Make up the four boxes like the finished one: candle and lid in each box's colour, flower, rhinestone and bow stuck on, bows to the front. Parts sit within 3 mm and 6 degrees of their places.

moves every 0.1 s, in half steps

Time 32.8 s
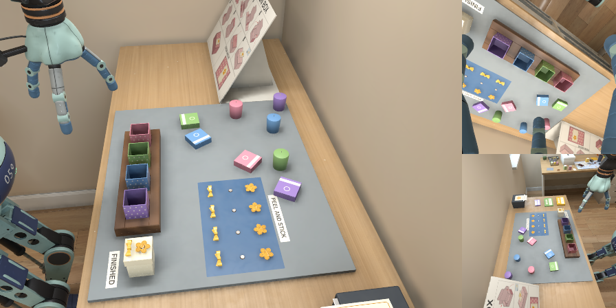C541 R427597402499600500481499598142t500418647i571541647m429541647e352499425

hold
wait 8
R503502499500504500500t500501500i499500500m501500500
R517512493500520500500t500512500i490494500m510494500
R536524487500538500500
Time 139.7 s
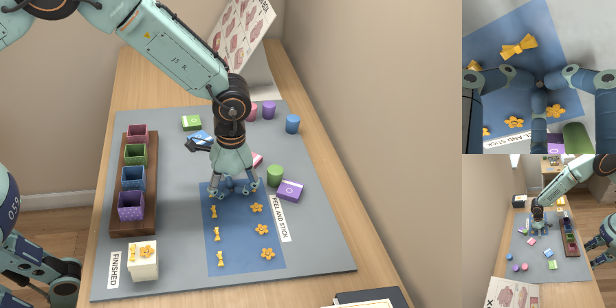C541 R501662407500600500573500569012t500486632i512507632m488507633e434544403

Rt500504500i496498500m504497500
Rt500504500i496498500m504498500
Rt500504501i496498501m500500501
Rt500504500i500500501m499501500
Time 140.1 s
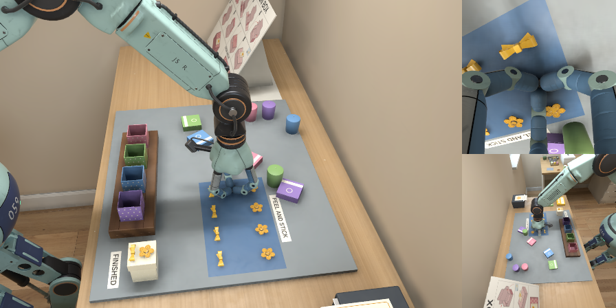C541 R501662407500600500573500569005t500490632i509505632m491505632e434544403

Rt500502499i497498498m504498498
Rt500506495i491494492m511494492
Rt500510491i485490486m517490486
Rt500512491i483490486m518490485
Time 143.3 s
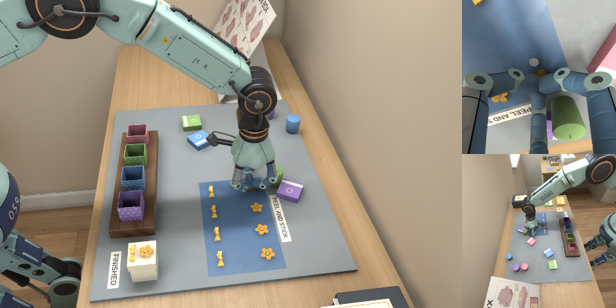C541 R512659409500600500573500569000t500494631i506503631m494503631e438551403

Ri485492487m515492487
Rt500505496i492496493m508496493
Rt500495500i503502499m497502499
Rt500489501i509506501m491506501
Ri509506502m491506502
hold
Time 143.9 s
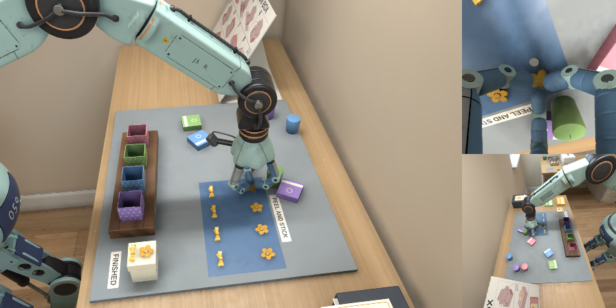C541 R512659409500600500573500569015t500484632i513508632m487508632e438551403

hold
hold
Ri500499500m500499500
Ri500499500m500499500
Rt500501500
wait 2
R485486499
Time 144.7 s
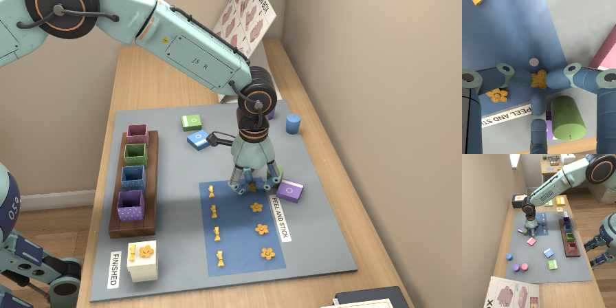C541 R512659409500600500573500569018t500483632i515508632m485508633e438551403

R468474496
R449480494
R442494491
R461500496
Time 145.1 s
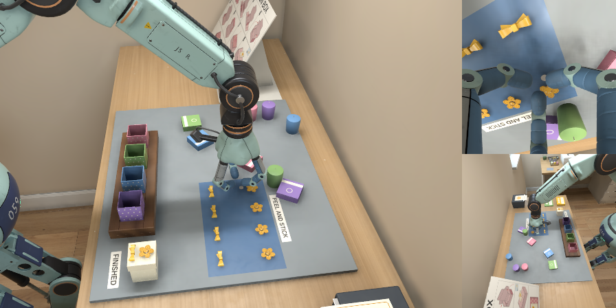C541 R502656407500600500573500569018t500483632i515508632m485508633e433541403

hold
hold
R500500500
R498498499
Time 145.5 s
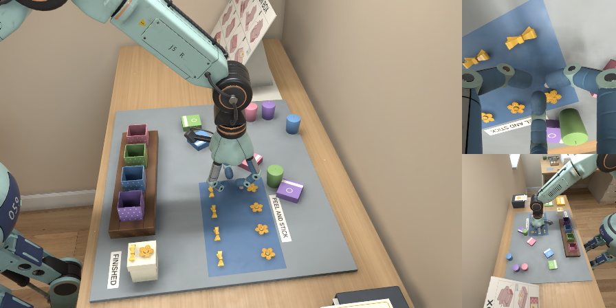C541 R501656407500600500573500569018t500483632i515508632m485508633e432540403

R500488500
R500476500
R500458500
R500444500
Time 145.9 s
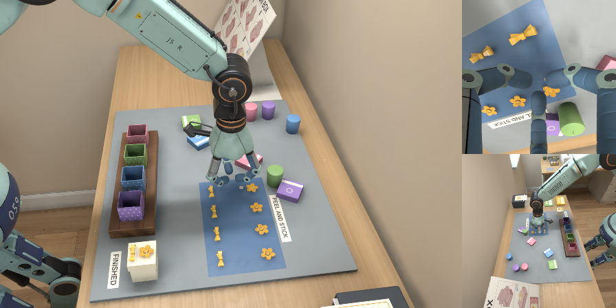C541 R500650407500600500573500569018t500483632i515508632m485508633e430537402

R501444498
R501452498
R500472500
hold
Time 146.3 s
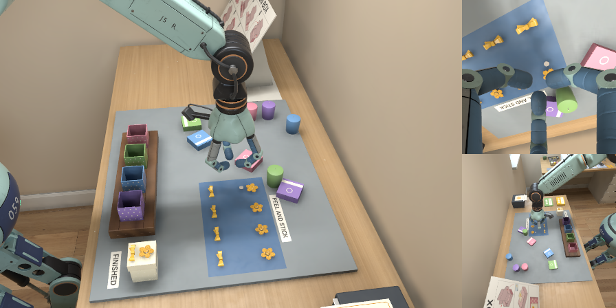C541 R501641407500600500573500569018t500483632i515508632m485508633e427533402

hold
hold
R508518502500522500500
R515536505500544500500
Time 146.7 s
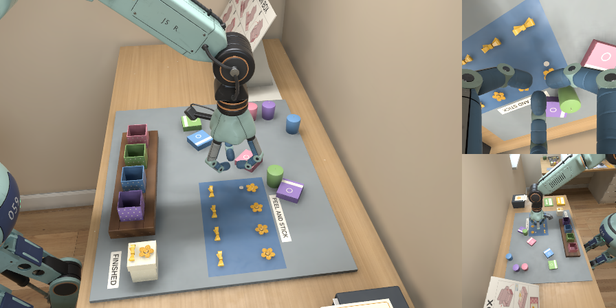C541 R501643408500600500580500560018t500483632i515508632m485508633e428534402

R522550505502558501500
R523556506502566501500
R520550504500560500500
R515538505501546498500
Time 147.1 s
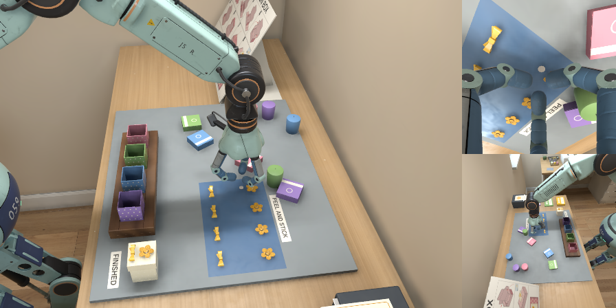C541 R506653409499600500597501524018t500483632i515508632m485508633e434543403

R508522502501526498500
hold
hold
R500498500500500500500
R500500500
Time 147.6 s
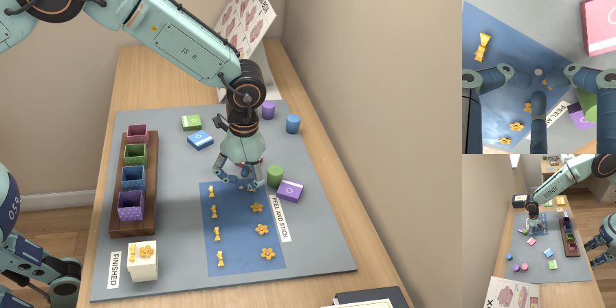C541 R507656409500600500599500513018t500483632i515508632m485508633e435545403

R500502500500502500500
R497512501500514500500
R496522501500524500500
R496526501500518500500
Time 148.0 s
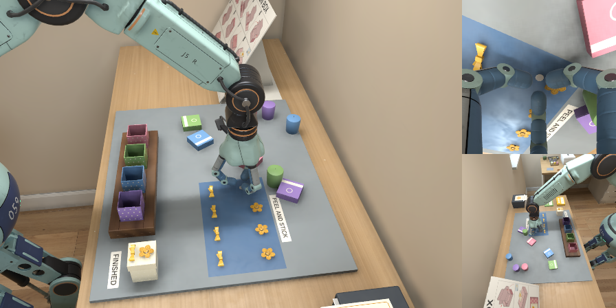C541 R506659409500600500600500502018t500483632i515508632m485508633e436546403

R498524499
R500518500
R500510500
R500504500
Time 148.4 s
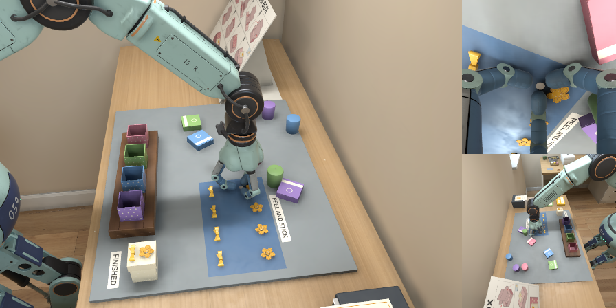C541 R506662409500600500600500500018t500483632i515508632m485508633e437548403

R500502500
hold
Rm500501500
Rt500504500i496498500m504498500
hold
R500502500t500504500i496498500m504498500
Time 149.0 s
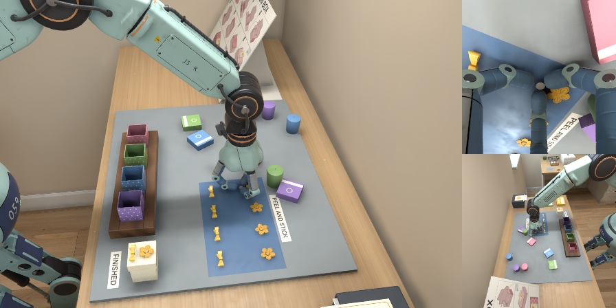C541 R506662409500600500600500501012t500486632i513507632m488507632e437548403

Rt500504500i496498500m504498500
Ri496498500m504498500
Rt500504501i496498501
Rt500499500i499500500m501500500
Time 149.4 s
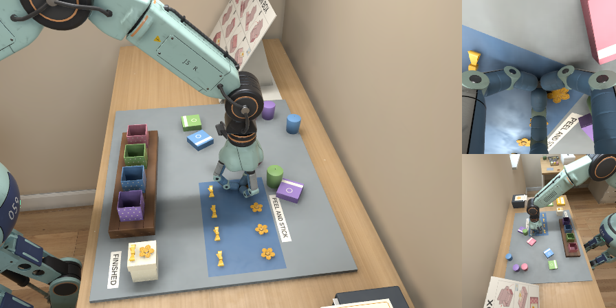C541 R506662409500600500600500501005t500490632i510505633m491505633e437548403

Rt500501498i497499497m503498497
R500504500500502500500t500501498
R500498500
R500494500i498498499m502499500
